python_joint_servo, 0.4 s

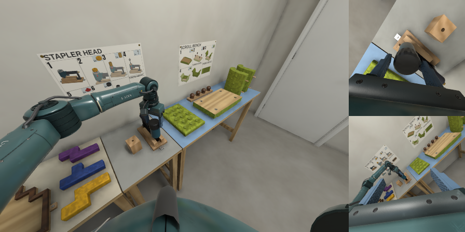R joints 140 131 -53 138 -44 89 31, 172 -354 515, 88 37 -30, 23 -88 -41, 110. L joints 83 15 -87 63 -97 88 -159, 566 79 169, -1 0 -100, 45 89 0, 72. Torso joints 473. Base. Head -3 40. Camera 114 -4 590, 77 -4 -64, -5 -100 0
right.servo_j([2.445, 2.293, -0.921, 2.404, -0.773, 1.548, 0.535])
right.gripper.move(0.110)
left.servo_j([1.445, 0.254, -1.517, 1.095, -1.685, 1.544, -2.774])
left.gripper.move(0.072)
torso.move(0.473)
base.move(0.000, 0.000, 0.000)
head.move(-0.052, 0.698)

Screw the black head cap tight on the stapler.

left.servo_j([1.435, 0.256, -1.502, 1.088, -1.690, 1.546, -2.271])
